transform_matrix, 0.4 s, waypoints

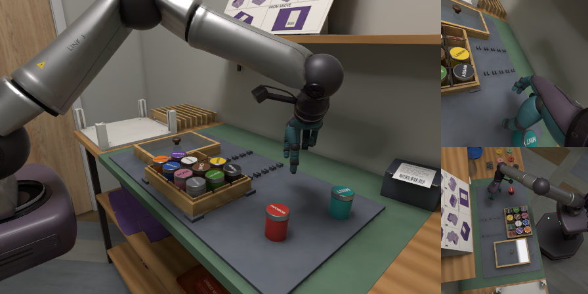R 602 -196 123, -3 0 -100, 75 67 -2, 69, tips 15 5 124, 24 88 125, 6 88 125, -10 41 66, -21 39 60. Base. Camera 93 -549 394, 59 72 -37, 77 -64 -1
matrix: -0.666 0.745 -0.025 0.602 0.745 0.667 0.004 -0.196 0.020 -0.016 -1.000 0.123; gripper: 0.069; thumb: 0.015 0.005 0.124; index: 0.024 0.088 0.125; middle: 0.006 0.088 0.125; ring: -0.010 0.041 0.066; little: -0.021 0.039 0.060
base: 0.000 0.000 0.000

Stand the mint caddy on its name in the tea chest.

matrix: -0.647 0.762 -0.006 0.647 0.762 0.647 0.002 -0.306 0.005 -0.004 -1.000 0.108; middle: 0.007 0.089 0.126; ring: -0.010 0.040 0.066; little: -0.021 0.039 0.059
